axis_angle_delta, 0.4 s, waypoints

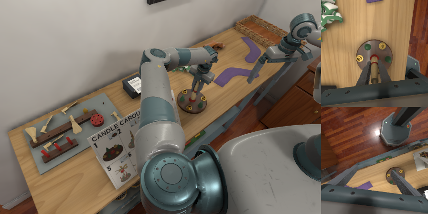R 501 -329 325, 0 0 -100, 0 100 0, 128. L 648 -96 100, 0 0 -100, -79 -61 0, 27. Base. Camera -1 299 885, 57 -17 -80, -18 -98 9

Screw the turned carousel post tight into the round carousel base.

right position: 0.0 0.0 0.0; rotation: -0.92 -0.39 0.00 0.1
left position: 0.0 0.0 -0.3; rotation: 0.00 -0.01 -1.00 59.5; gripper: 1.9
base: 0.0 0.0 0.0
